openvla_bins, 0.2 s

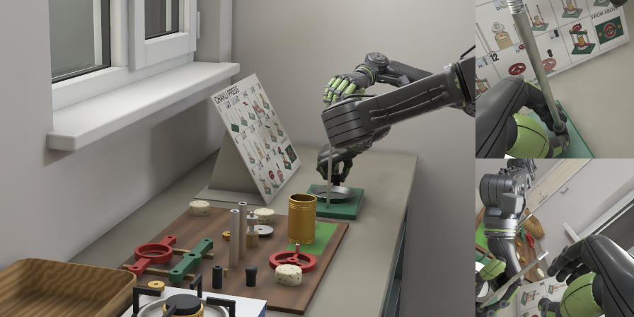R 268 -119 1991, -46 87 -19, -35 -37 -86, 30, tips 15 25 124, 21 69 126, 4 70 125, -12 70 122, -28 72 109. L 253 47 1970, 12 77 62, 92 15 -36, 11, tips 16 -31 125, 24 -58 126, 7 -56 125, -10 -43 56, -22 -41 51. Base. Camera 588, 2 -97 -25

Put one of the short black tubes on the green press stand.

128 128 128 128 128 128 80 128 128 128 128 128 128 128 128 128 128 128 128 128 128 128 128 128 127 127 130 128 45 129 132 128 128 123 128 128 123 129 128 128 128 128 128 128 128 128 128
